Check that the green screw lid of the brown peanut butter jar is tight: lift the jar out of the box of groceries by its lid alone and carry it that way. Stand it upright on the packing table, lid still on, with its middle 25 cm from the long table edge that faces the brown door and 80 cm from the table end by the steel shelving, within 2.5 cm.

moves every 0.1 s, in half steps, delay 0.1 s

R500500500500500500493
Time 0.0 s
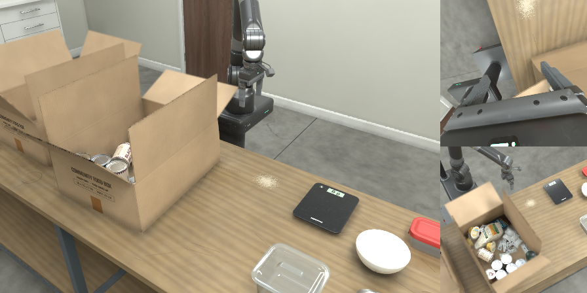C533 R529661581500600500443500418110e525574677

R496488495499502498500
R487470488496504498486
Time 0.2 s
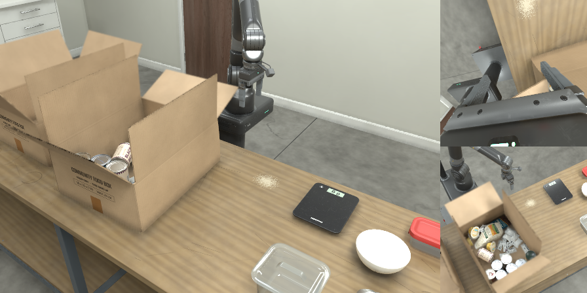C533 R529661581500600500443500418110e525574677

R476446478495508497500
R466426469492510494490
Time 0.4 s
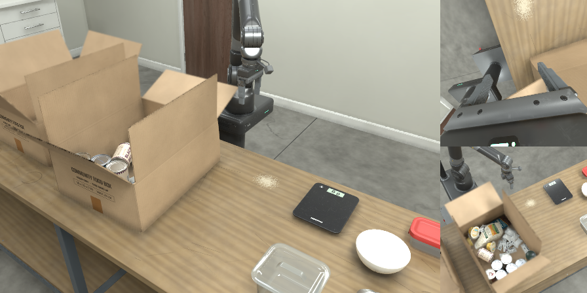C533 R527657580501600498441499419096e525574678

R456414461489512493500
R450408456488514492493
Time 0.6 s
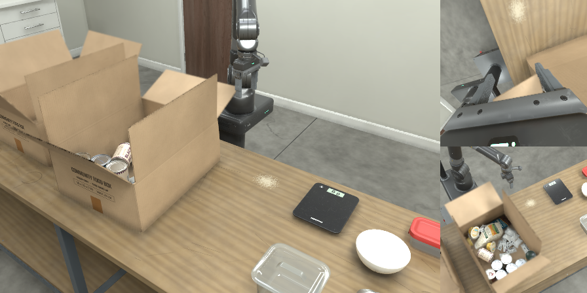C533 R523649576503600495438498422088e525574678

R444412453488516492500
R434418451488516492500
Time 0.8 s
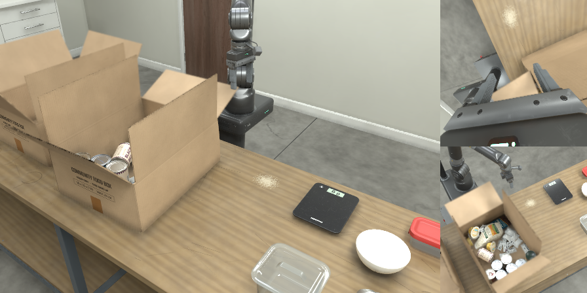C533 R518639572506599490434496425081e524574677

R426428447489514493500
R418438444489514493500
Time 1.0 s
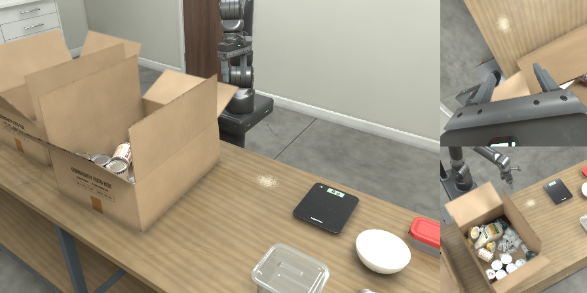C533 R511631567508599486430495429081e523574675

R411452442488514492500
R404464443488514492500
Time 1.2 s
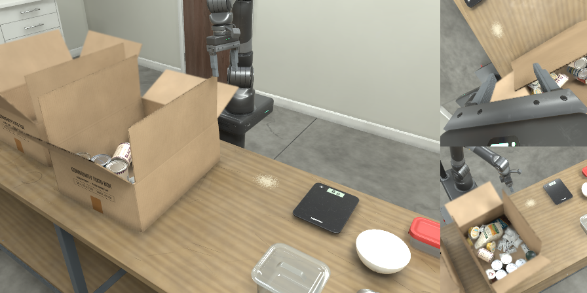C533 R502625561509598482426494433081e522575670

R400476444488516492500
R398486445488516492500
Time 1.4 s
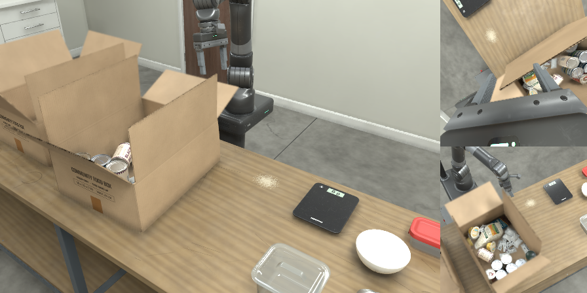C533 R492621555511597477423494437081e520576664

R397494443488514492500
R397500441488514492500
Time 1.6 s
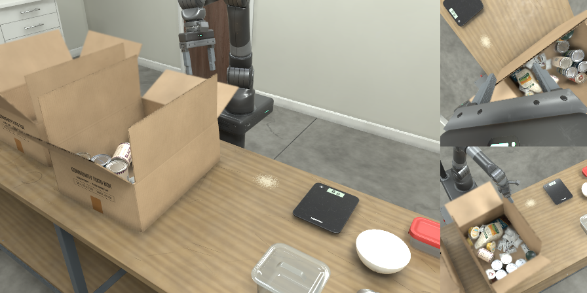C533 R481620549513595472419494442081e517578657

R399506439488516492500
R400510438488516492500
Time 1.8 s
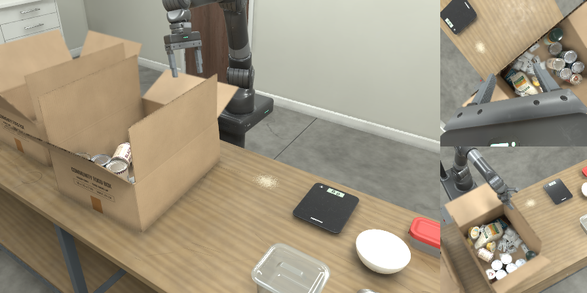C533 R471620543514594468416494446081e512581650

R404522437488514492500
R409534436486514493500
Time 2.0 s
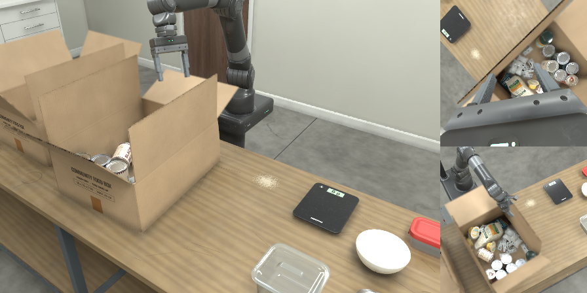C533 R460621537515592464413495451081e507585642

R416548438486516493500
R424560441488516492500
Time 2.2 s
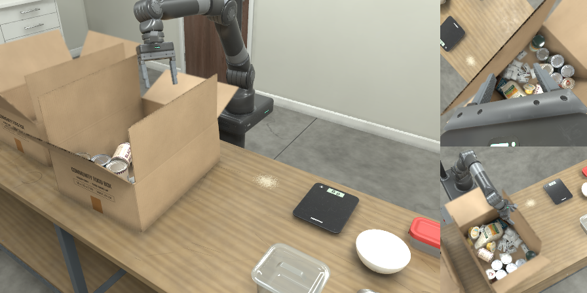C533 R451625530515590459410495456081e501590636

R434574444489516493500
R443586449489516493500
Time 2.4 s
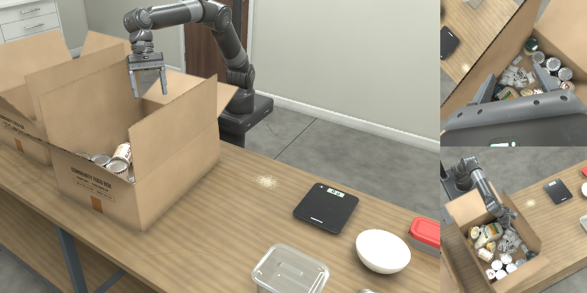C533 R443632524516588454408496461081e496595631

R453594451486514493500
R460598456486514493500
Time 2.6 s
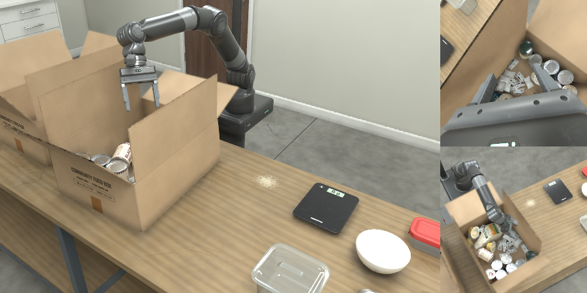C533 R438642519515585450406497466081e492599627

R468600456488516492500
R478602456488516492500
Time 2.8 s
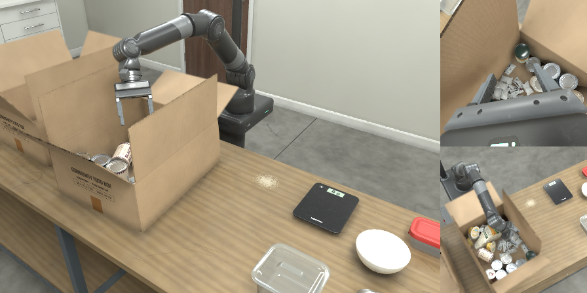C533 R434652514515583445404498471081e489602624

R484604456490512495500
R491598458495506497500
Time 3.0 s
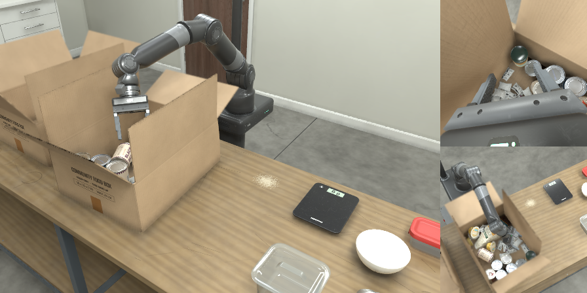C533 R431663509514580441403500476081e487606622

R497586463
R503570469
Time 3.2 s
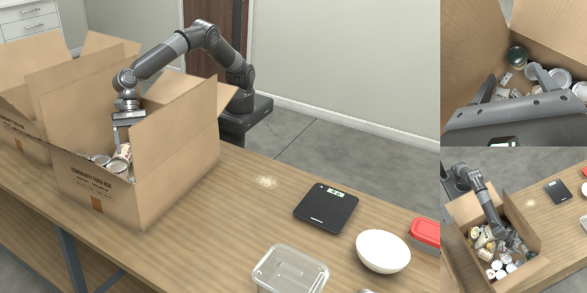C533 R431673505514579440403500478081e484610618

R507550478
R505534485
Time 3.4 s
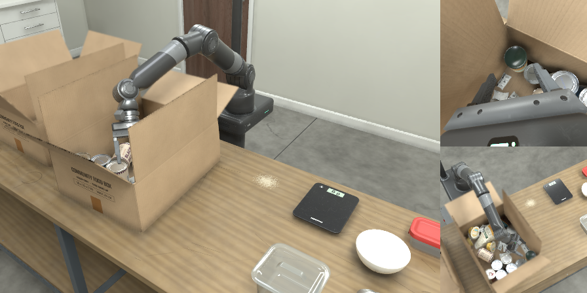C533 R431680502514579440403500478081e483614615

R502516493500502500500
R500506497
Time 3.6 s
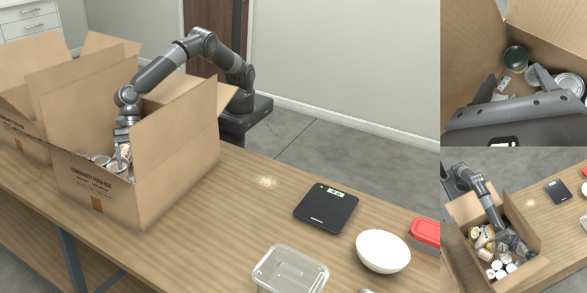C533 R431683500514579440403500478081e483616614

hold
hold
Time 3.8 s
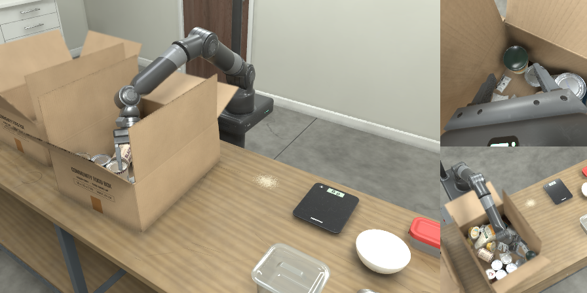C533 R431683500513579440402500479081e483616614

R502500499
R499512490
R499526480
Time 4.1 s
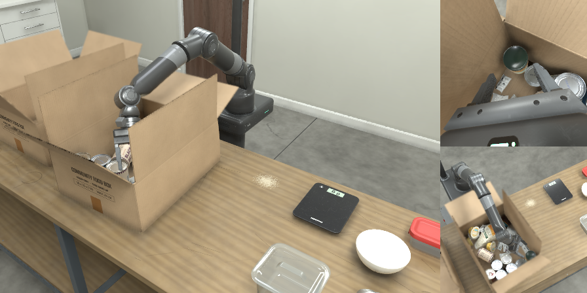C533 R431683500513579440402500479081e483616614

R499540472
R501544467
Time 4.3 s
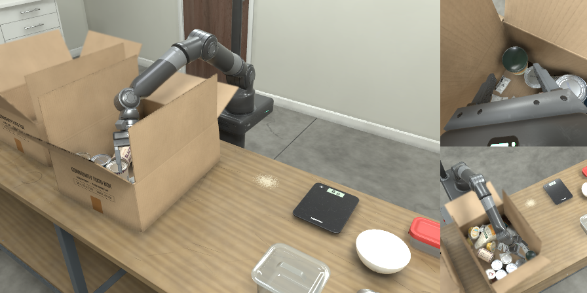C533 R431686498513579440402500478081e482619612

R503544469
R504538471
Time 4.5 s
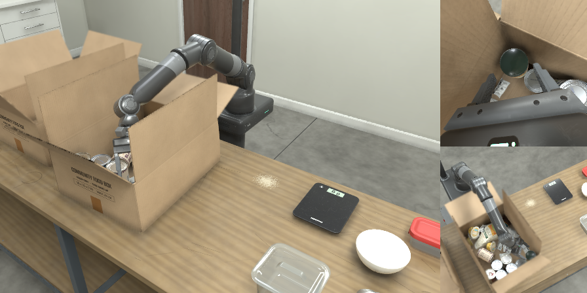C533 R431690495514579440402500478081e481623609

R503530476
R503524482
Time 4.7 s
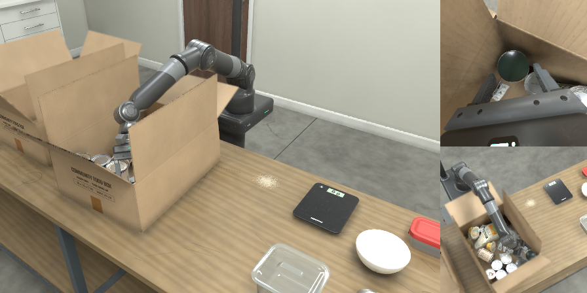C533 R432694492514579440402500478081e481627607

hold
R502504496
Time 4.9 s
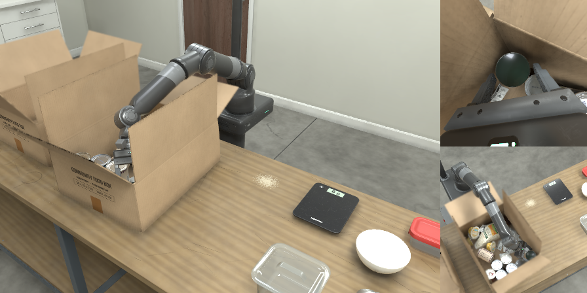C533 R432697490513579440402500478081e480630605

hold
R500500500500500500460
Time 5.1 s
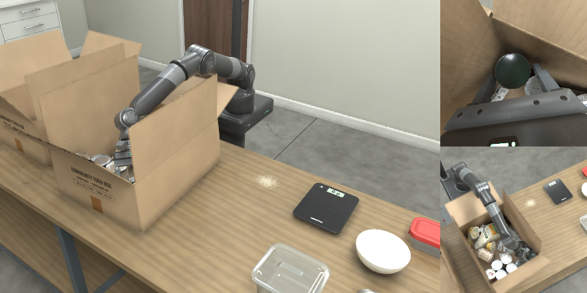C533 R432698489513579440402500478081e480630605

R500498500500500500460
R500498500500500500460
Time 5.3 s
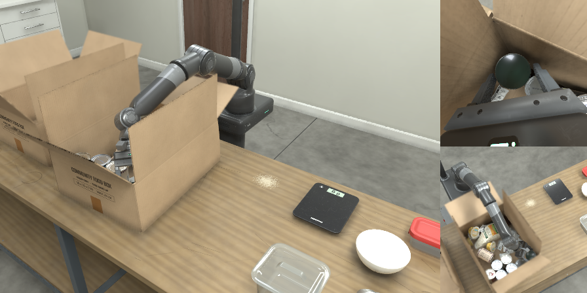C533 R432698489513579440402500478081e480630605

hold
R498500501500500500460
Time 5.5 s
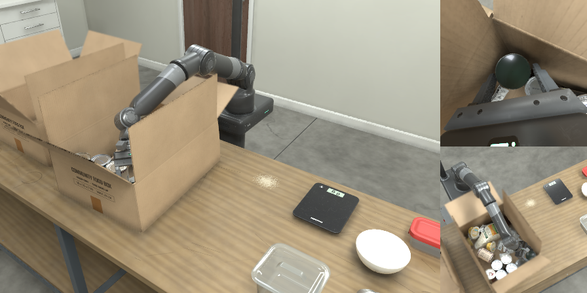C533 R432698489513579440402500478074e480630605

R498500501500500500460
R498500501500500500490
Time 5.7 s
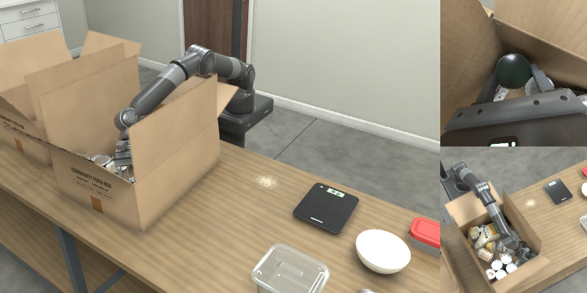C533 R432698489514579440402500478070e480630605

R498500501500500500490
R500500500500500500490
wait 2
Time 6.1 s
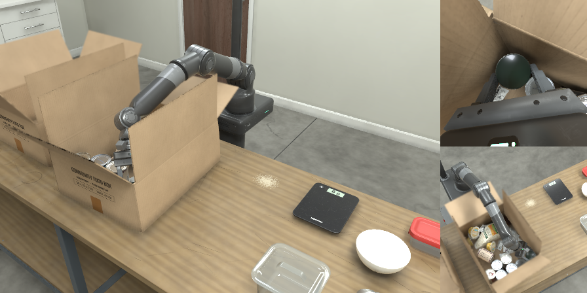C533 R432698489514579440402500478070e480630605

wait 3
R498488501
R500472503
R501446504
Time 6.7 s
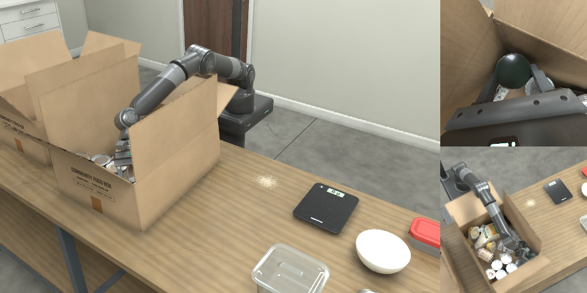C533 R432697489514579440402501478070e480630605

R504428505498500501500
R502412506
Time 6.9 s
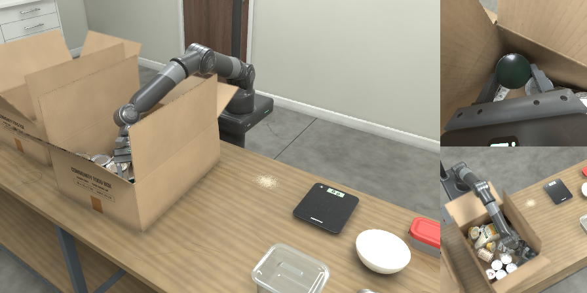C533 R432693490514579440402501478070e481629606

R502402506
R501406510
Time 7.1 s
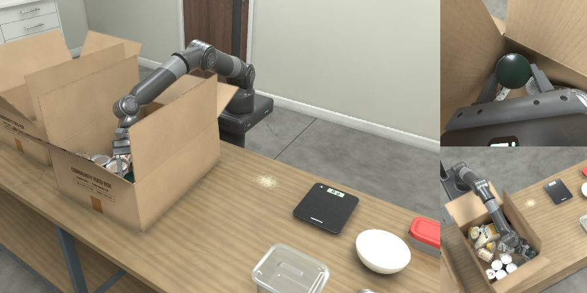C533 R433685490513579440402500478070e482626607

R499420514
R496440514500502500500
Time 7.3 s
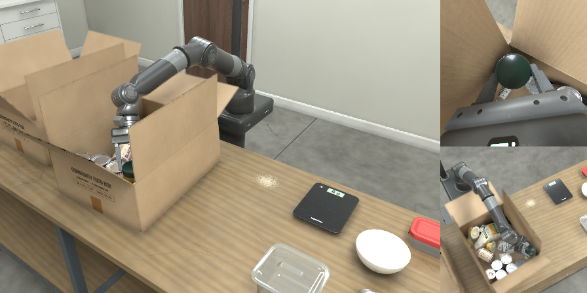C533 R433675491513579440402500478070e482623609

R498456510
R501476504
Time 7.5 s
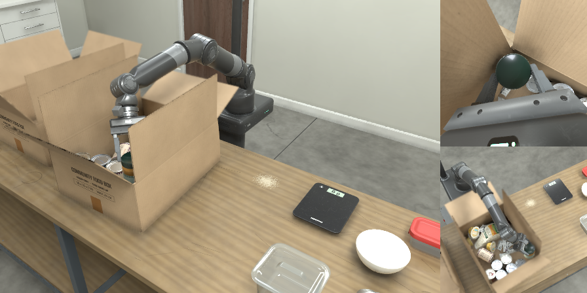C533 R432668493513579440402500479070e483621610

R500490503
hold
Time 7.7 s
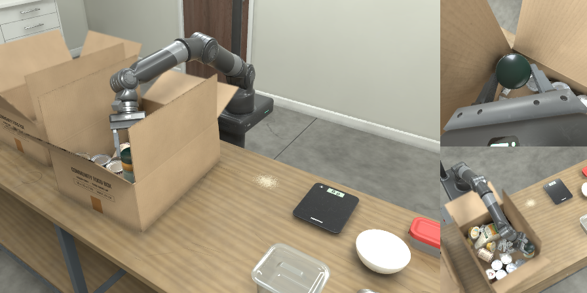C533 R433666493513579440402500479070e483620610

hold
R500478506497502500500
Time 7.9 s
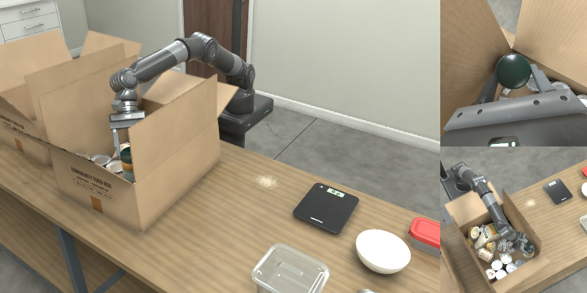C533 R432666493513579440402500479070e483620611

R499454514
R498424525500504500500
